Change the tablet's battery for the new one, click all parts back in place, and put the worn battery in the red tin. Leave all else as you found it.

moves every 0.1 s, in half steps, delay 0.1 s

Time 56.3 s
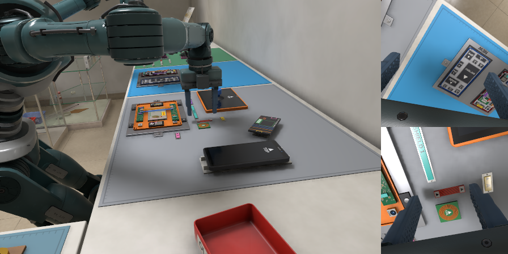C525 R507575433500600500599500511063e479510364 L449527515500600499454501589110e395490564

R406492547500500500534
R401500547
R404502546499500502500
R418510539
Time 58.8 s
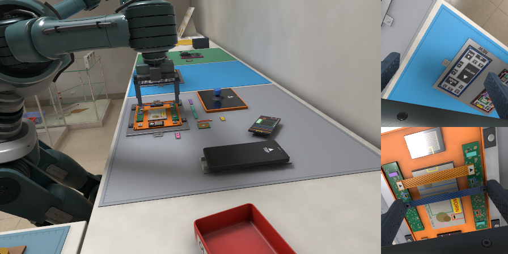C525 R475571451500600500599500512105e484508377 L449527515500600499454501589110e395490564

R600496484
R604500484
R605500482
R605500482501500498500
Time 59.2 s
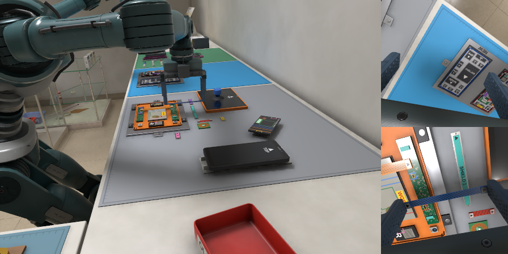C525 R497570446499600500599501512105e483508373 L449527515500600499454501589110e395490564

R602504483
R597510485
R570526490
R537542495
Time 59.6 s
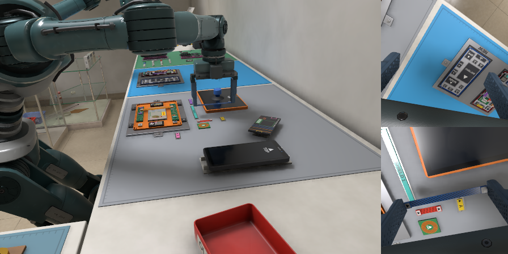C525 R518572442499600500599501511105e484509375 L449527515500600499454501589110e395490564

R514540498
R504528500
R500520500
R499512502
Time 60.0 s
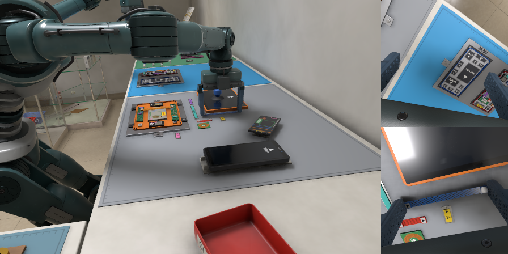C525 R522580441500600500599500512105e484513377 L449527515500600499454501589110e395490564

hold
R500502500
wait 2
R500500500
R500500500500500500510
R500498500
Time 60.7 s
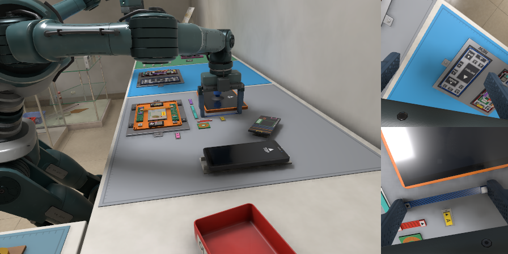C525 R522580442500600500599500512105e484513378 L449527515500600499454501589110e395490564

hold
hold
R500496500
R498480499e499486497
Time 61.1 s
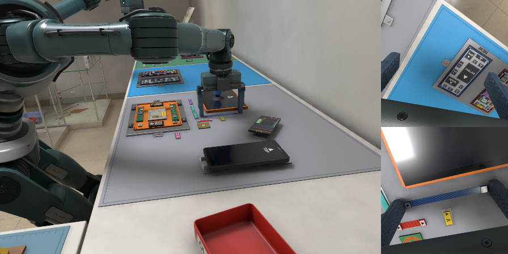C525 R522580442500600500599500512110e484513377 L449527515500600499454501589110e395490564

R493460501e499476497
R465454510
R431462517
R410476523
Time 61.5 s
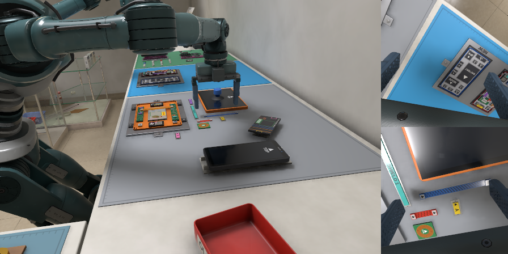C525 R516572443500600500599500512110e484509376 L449527515500600499454501589110e395490564

R401492525
R395500527
R395502527499500502500
R395502527
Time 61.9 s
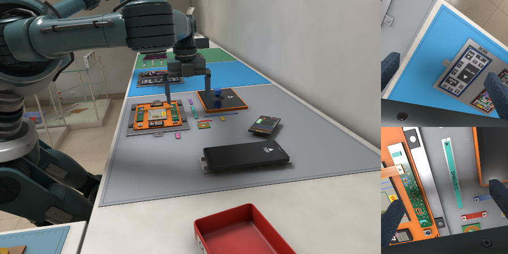C525 R494570449501600500599499512110e483508375 L449527515500600499454501589110e395490564

R396502525
R413510522e507496527
R435518517
R463524509
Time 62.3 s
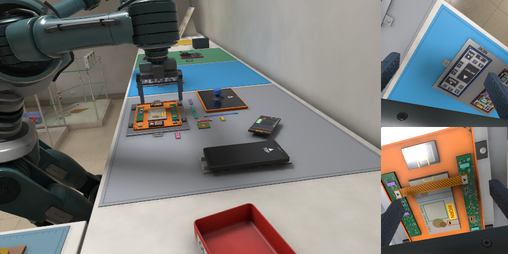C525 R474572455501600500599499512110e485507380 L449527515500600499454501589110e395490564

R487526505
R497520501
R500512500
R500508500
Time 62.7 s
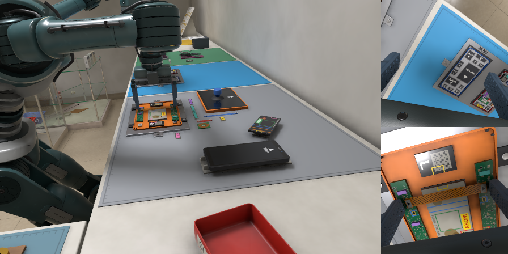C525 R471576456500600500599500512110e486509383 L449527515500600499454501589110e395490564

hold
R502502501
R501502498500500500487
hold
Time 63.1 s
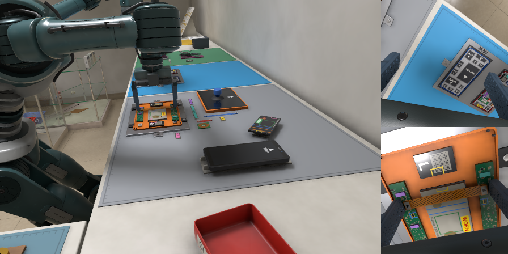C525 R471577456500600500599500512110e486510383 L449527515500600499454501589110e395490564

R500500500
hold
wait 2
R500492500
R500484500
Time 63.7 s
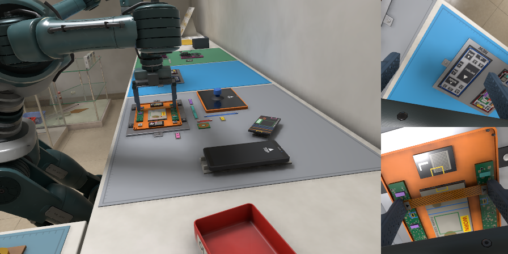C525 R471577456500600500599500512105e486510383 L449527515500600499454501589110e395490564

R502474505
R507468519
R520474549
R531488576
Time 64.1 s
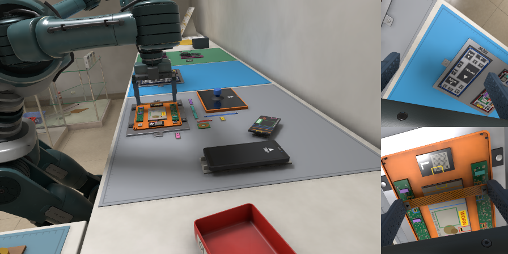C525 R471572458500600500599500512105e486508384 L449527515500600499454501589110e395490564

R535496591
R536500594
R536506594
R534514588
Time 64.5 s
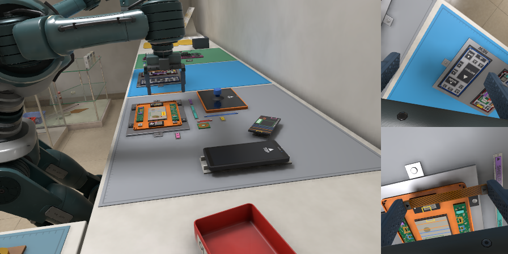C525 R479570476500600500599500512105e487508402 L449527515500600499454501589110e395490564

R525528560e490508559
R513540530e495514526
R506538511
R502528501
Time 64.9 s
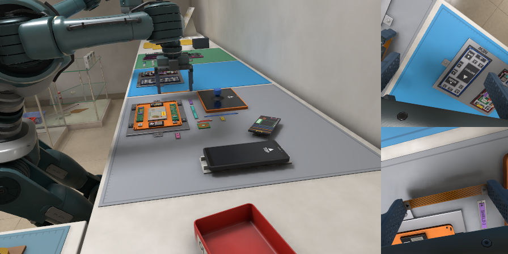C525 R485576489500600500599500512105e486510415 L449527515500600499454501589110e395490564

R500518500
R500510500
R500504500
hold
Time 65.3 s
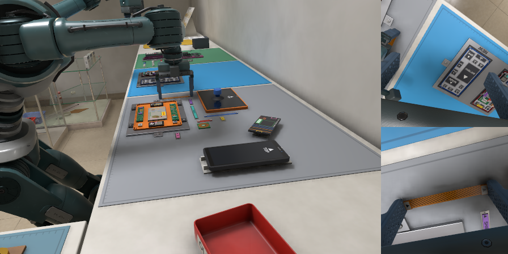C525 R485580490500600500599500512105e486513416 L449527515500600499454501589110e395490564

R500502500
hold
R500502500499500502510
hold
hold
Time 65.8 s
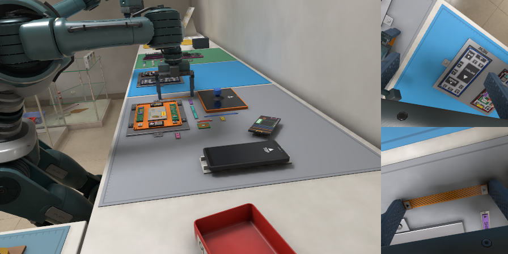C525 R485580490500600500599500512109e485513416 L449527515500600499454501589110e395490564

hold
R501498498
R501484498
R500464496
R491452472
R484456444500500500460
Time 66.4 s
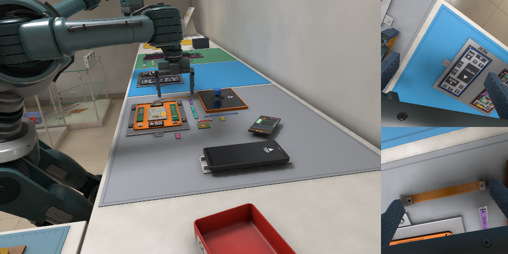C525 R485577489500600500599500512110e486511415 L449527515500600499454501589110e395490564

R479472420500500500460
R474490407500500500460
R472500403500500500464
R472502402
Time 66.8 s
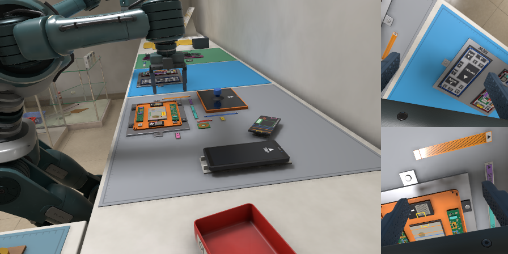C525 R480570473500600500599500512089e487507399 L449527515500600499454501589110e395490564

R473504404
R475506410
R480516429
R485526456e490506460
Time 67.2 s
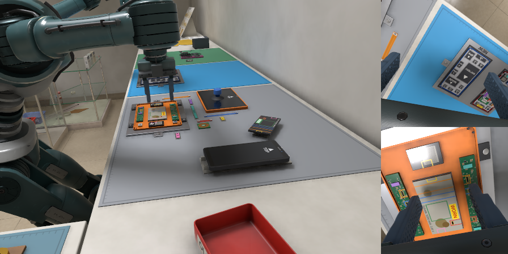C525 R474571453500600501599500512062e484508378 L449527515500600499454501589110e395490564

R494528480
R499524493
R501518498
R502510501
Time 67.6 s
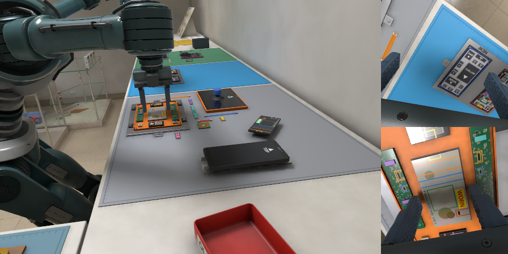C525 R472576446500600500599500512062e483510373 L449527515500600499454501589110e395489564

R499506502
hold
R500502500
R500500500500500500485
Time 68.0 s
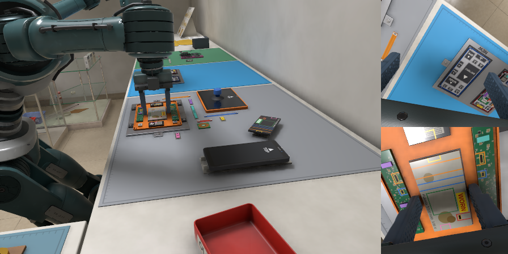C525 R472578447500600500599500512062e483510373 L449527515500600499454501589110e395489564

hold
hold
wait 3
R500494500
R500488500
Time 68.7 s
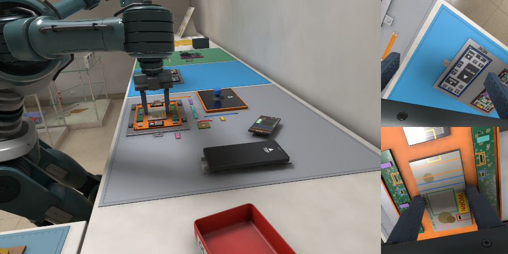C525 R472578447500600500599500512055e483510373 L449527515500600499454501589110e395489564

R500480500
R501476498
R508474493
R517472482
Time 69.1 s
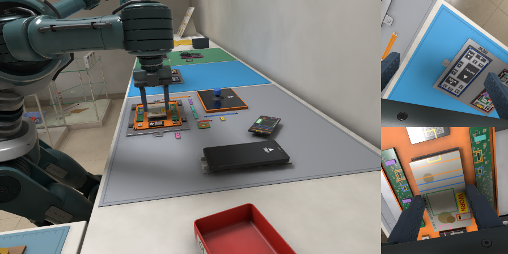C525 R472574446500600500599500512055e483509373 L449527515500600499454501589110e395489564

R537480462
R557492443
R567498430
R568500428
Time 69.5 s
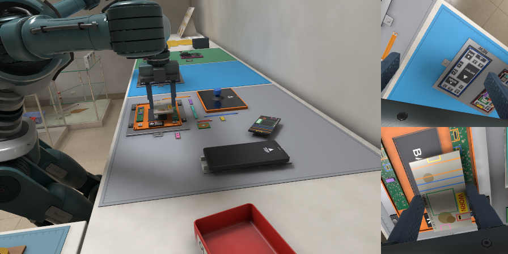C525 R480570438500600500599500512055e479508363 L449527515500600499454501589110e395489564

R570500429
R570500429
R570500429
R570502429
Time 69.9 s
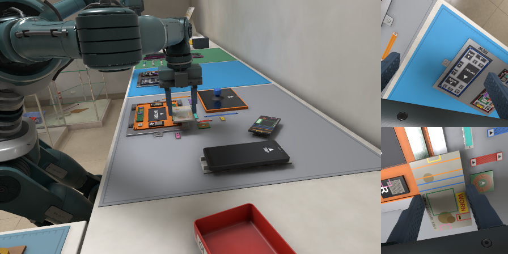C525 R495570422500600500599500512055e471510351 L449527515500600499454501589110e395489564

R569504431
R565510435501500498500
R545526455
R522538477e499500497 Le498500499
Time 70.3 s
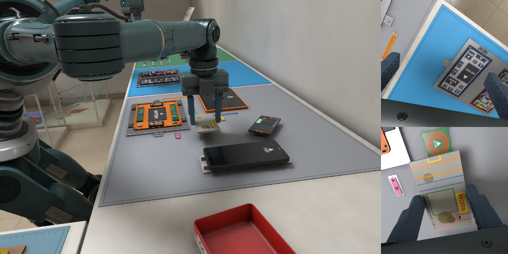C525 R509571406500600500599500512055e466511345 L449527515500600499454501589110e395489564

R508534493
R503522499
R499516502
R499510502
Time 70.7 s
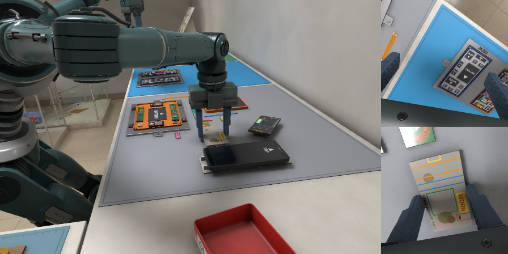C525 R512578403500600500599500512055e466512345 L449527515500600499454501589110e395489564

R500504500
R500502500
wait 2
R500500500
R500498500500500500510
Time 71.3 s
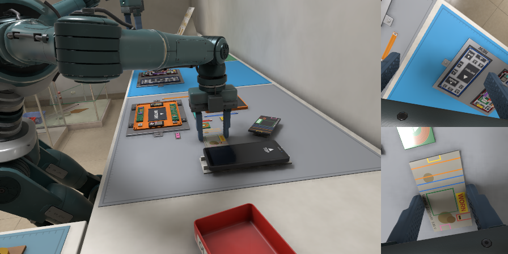C525 R512580403500600500599500512055e466512345 L449527515500600499454501589110e395489564

R500498500500500500506
hold
hold
hold
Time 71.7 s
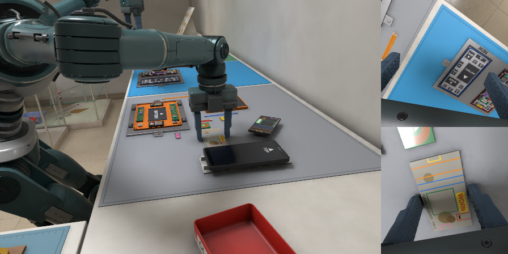C525 R512580403500600500599500512061e466512345 L449527515500600499454501589110e395489564

R500496500
R500492500500502500509
R500490500500518500500
R500488500500536500500
R500486500500552500500
